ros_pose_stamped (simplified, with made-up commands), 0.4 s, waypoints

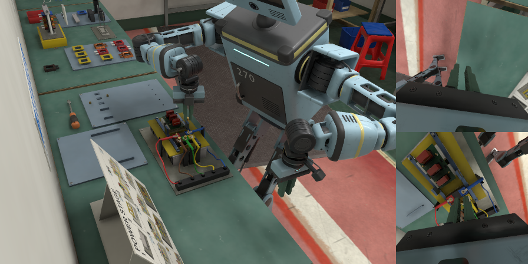R 388 -74 152, 0 -1 -100, -81 58 0, 9. L 401 393 144, 1 0 -100, 96 -28 1, 15. Base. Camera 1088 751 911, -54 -59 -61, -76 65 3
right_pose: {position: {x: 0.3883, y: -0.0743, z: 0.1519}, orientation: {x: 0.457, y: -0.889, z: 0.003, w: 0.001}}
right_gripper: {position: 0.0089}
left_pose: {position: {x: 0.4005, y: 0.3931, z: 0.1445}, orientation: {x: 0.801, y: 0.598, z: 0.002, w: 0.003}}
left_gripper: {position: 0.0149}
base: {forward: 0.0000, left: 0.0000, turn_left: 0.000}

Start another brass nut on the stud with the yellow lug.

right_pose: {position: {x: 0.3954, y: -0.0438, z: 0.1127}, orientation: {x: 0.509, y: -0.861, z: 0.000, w: -0.003}}
right_gripper: {position: 0.0000}
left_pose: {position: {x: 0.4003, y: 0.3929, z: 0.1442}, orientation: {x: 0.801, y: 0.598, z: 0.002, w: 0.003}}
